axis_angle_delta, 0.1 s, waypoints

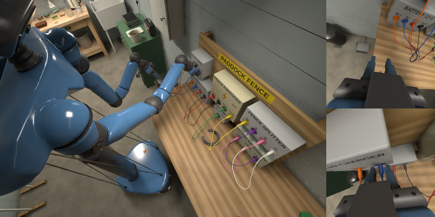R 720 156 266, 57 14 -81, 0 -99 -17, 30. L 478 329 225, 48 -13 -87, 0 -99 14, 31. Base. Camera 281 -507 1024, 12 55 -83, 90 -41 -15

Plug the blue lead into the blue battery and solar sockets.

right position: -2.8 -0.6 3.0; rotation: 0.65 -0.03 0.76 0.1
left position: 0.0 0.0 -0.1; rotation: 0.75 0.66 0.07 0.7; gripper: 9.1
base: 0.0 0.0 0.0
